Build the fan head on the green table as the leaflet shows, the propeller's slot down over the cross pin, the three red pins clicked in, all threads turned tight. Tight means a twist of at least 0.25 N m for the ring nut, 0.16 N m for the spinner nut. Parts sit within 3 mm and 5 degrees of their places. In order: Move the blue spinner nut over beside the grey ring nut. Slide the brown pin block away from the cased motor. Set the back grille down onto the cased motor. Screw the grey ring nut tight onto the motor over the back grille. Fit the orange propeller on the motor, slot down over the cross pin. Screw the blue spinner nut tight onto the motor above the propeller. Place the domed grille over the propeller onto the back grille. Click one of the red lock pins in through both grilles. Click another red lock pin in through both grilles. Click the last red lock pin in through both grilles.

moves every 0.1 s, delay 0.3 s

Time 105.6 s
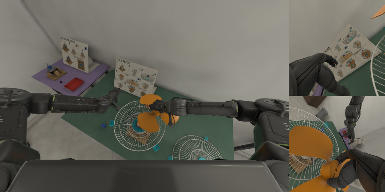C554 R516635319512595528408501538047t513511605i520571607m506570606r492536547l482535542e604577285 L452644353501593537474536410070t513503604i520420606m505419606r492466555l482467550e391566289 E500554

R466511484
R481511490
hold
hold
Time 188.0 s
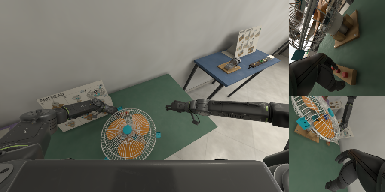C554 R547644325499595532404490525061t513503605i520576606m506576605r492534555l482533550e619561271 L442684337511594531406500534022t512485604i512437605m505463562r492466556l482467550e399590283 E500554

Lt500496500i500504500
hold
Lt500496500i500504500
Lt500496500i500504500
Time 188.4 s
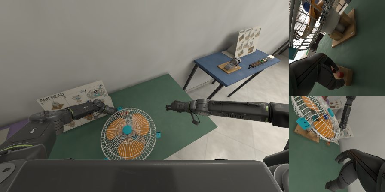C554 R547644325499595532404490525061t513503605i520576606m506576605r492534555l482533550e619561271 L442689337512595530406501534015t512480604i513441605m505463562r492466556l482467550e403594284 E500554

Li500504500
Lt500497500i500504500
Lt500496500i500504500
Lt500496500i500504500
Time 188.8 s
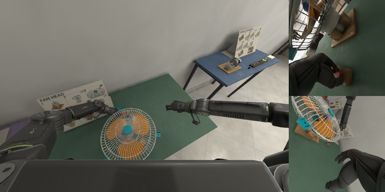C554 R547644325499595532404490525061t513503605i520576606m506576605r492534555l482533550e619561271 L442689337511595530406501534008t513475604i513445605m505463562r492466556l482467550e403594284 E500554

Lt500500501i501504500
Lt500497499i500503499
Lt501492497i501507497m500500498r500500498l500500498
L500499500t502487495i502510496m500500497
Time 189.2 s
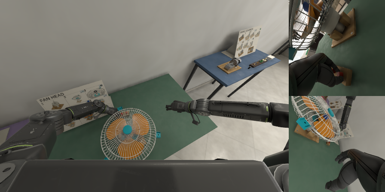C554 R547644325499595532404490525061t513503605i520576606m506576605r492534555l482533550e619561271 L442689337511595530406501534004t513473605i513448606m505463562r492466556l482467550e403594284 E500554

L500495500t501488496r500500497l501500498
L500491499i502510497m500500497l501499498
L500488499m500500497r500500498
L500487499r500500498l500500498
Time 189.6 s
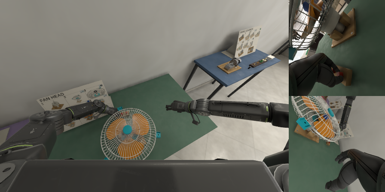C554 R547644325499595532404490525061t513503605i520576606m506576605r492534555l482533550e619561271 L442689337511595530406501534003t513472604i513450605m505463560r492466554l482467549e403594284 E500554

L500490499
Li501511496m500500497r500500498l500500498
hold
Lt502489497r500500498l500499498
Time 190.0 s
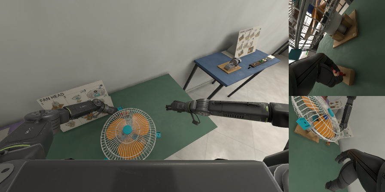C554 R547644325499595532404490525061t513503605i520576606m506576605r492534555l482533550e619561271 L442685337511595530406500534003t513472604i514449605m505463557r492466552l482466547e401592284 E500554

Lm500500498r500499498
hold
L498497500500501500500
L490486506500506498500m500499499r500499499l500499499
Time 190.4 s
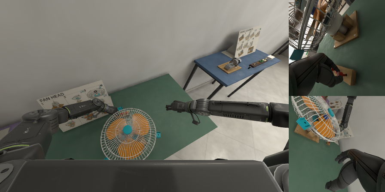C554 R547644325499595532404490525061t513503605i520576606m506576605r492534555l482533550e619561271 L442684337511595530406500534003t513472604i513450605m505463554r492466550l482466545e400591284 E500554

L482472513500511496500
L481456519500517495500
L486444521500521495500
L500437518500523496500r500499499
